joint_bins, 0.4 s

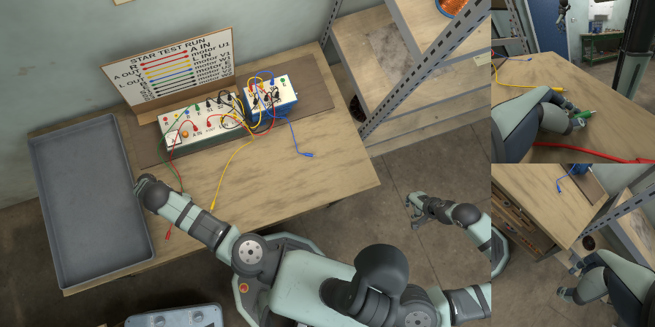R joints 118 64 54 127 58 5 -63, 383 -257 971, -28 -16 -94, 81 49 -33, 17, tips 13 18 104, 13 60 105, 5 36 63, -8 34 56. L joints 80 76 10 65 -20 -78 -100, 143 471 831, -58 -39 -71, -55 84 -1, 3, tips 14 -28 105, 14 -50 107, 6 -37 63, -8 -34 55. Torso joints 813. Base. Camera 66 218 2268, 23 8 -97, 31 -95 0

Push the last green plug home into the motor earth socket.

128 128 128 128 128 128 128 55 128 128 128 128 128 128 128 128 128 128 128 128 131 128 125 130 127 129 129 0 130 114 121 131 142 120 128 128 125 128 128 125 128 128 128 128
